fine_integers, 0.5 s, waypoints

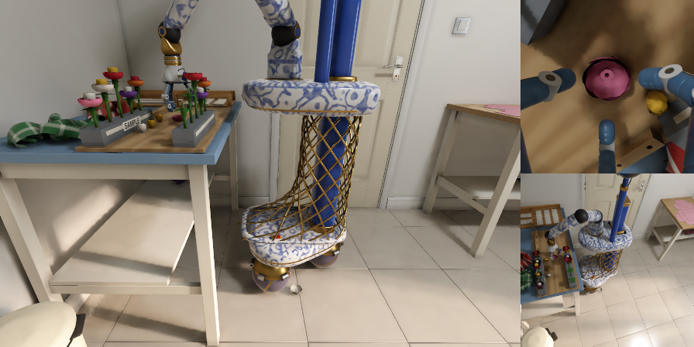R 470 131 865, 0 0 -100, 99 17 0, 64, tips 0 -40 141, 35 20 142, -35 20 142. Base. Camera 167 1120 1015, -1 -92 -39, -100 1 1
47008,13090,86470,20258,24002,37,6429,0,-4019,14145,3463,2009,14189,-3502,1976,14205,0,0,0

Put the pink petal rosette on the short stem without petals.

46992,13247,82869,20253,24006,30,6420,0,-4027,14146,3481,2046,14141,-3484,1995,14134,-2,1,1
